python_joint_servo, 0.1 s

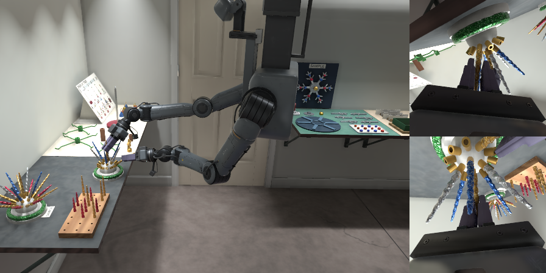R joints 59 -14 3 28 -36 -48 -13, 754 71 905, 41 60 -69, -83 56 0, 9. L joints 22 -8 -43 65 49 -16 -23, 675 33 847, 97 15 -20, -2 85 52, 17. Torso joints 388. Base. Camera -51 1368 1594, 22 -90 -39, -97 -25 3
right.servo_j([1.032, -0.240, 0.049, 0.483, -0.622, -0.835, -0.229])
right.gripper.move(0.009)
left.servo_j([0.380, -0.138, -0.750, 1.139, 0.858, -0.286, -0.409])
left.gripper.move(0.017)
torso.move(0.388)
base.move(0.000, 0.000, 0.000)

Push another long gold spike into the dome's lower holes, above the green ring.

right.servo_j([1.028, -0.240, 0.049, 0.483, -0.623, -0.836, -0.227])
right.gripper.move(0.000)
left.servo_j([0.379, -0.138, -0.751, 1.140, 0.859, -0.286, -0.409])
left.gripper.move(0.023)
